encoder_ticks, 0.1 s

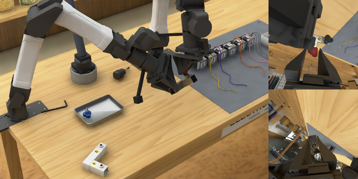R joints 60 19 108 -1 91 -59, 352 134 95, 41 70 -59, -69 -18 -70, 25. L joints 21 3 93 70 95 35, 343 182 155, 25 0 -97, -25 97 -7, 40. Camera 1216 -700 986, -63 49 -60, 60 80 2
2735,2261,3277,2037,3080,1375,25,2284,2083,3107,2848,3128,2444,40

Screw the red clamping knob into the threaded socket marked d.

2735,2261,3277,2037,3080,1375,15,2209,1990,3227,2743,3020,2586,43
